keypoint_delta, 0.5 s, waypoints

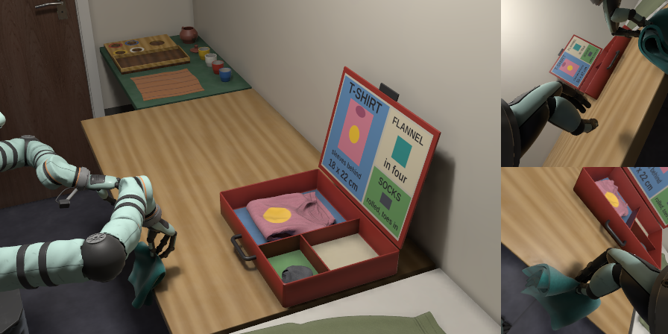R -256 1033 1324, -29 95 -12, 88 31 36, 2, tips 6 28 104, 18 39 104, 4 46 106. L -369 1005 1521, 47 86 19, -88 47 1, 22, tips 13 -22 104, 18 -57 106, 3 -57 105. Base. Camera 1882, -1 51 86, 100 2 0

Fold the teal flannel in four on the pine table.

R532514514479488492470489488t512541477i497478486m501483490 L500500500496502499504498499t500501500m500499500 B500500500
